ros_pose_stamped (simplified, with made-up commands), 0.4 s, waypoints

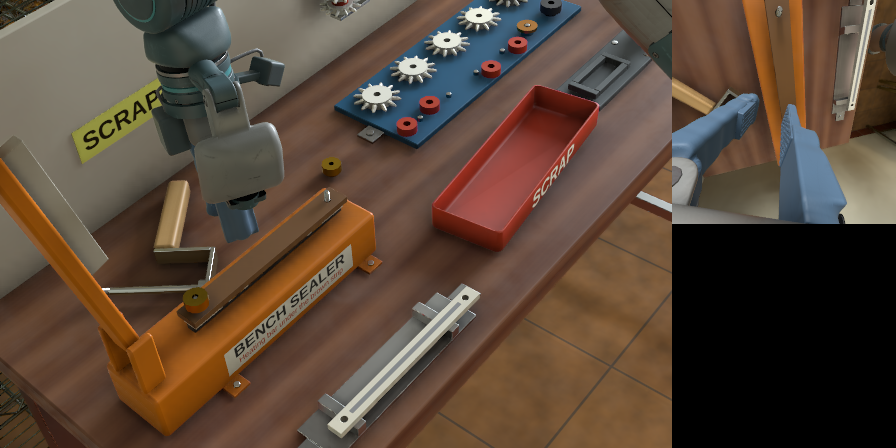R 543 325 120, -19 -2 -98, -98 -1 19, 32. Base. Camera -109 459 740, 68 -24 -69, -41 -91 -8
pose: {position: {x: 0.5427, y: 0.3255, z: 0.1203}, orientation: {x: 0.708, y: -0.699, z: -0.062, w: 0.074}}
gripper: {position: 0.0323}
base: {forward: 0.0000, left: 0.0000, turn_left: 0.000}

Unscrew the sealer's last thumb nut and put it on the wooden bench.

pose: {position: {x: 0.4871, y: 0.3876, z: 0.1142}, orientation: {x: 0.650, y: -0.753, z: -0.070, w: 0.069}}
base: {forward: 0.0002, left: 0.0001, turn_left: 0.000}
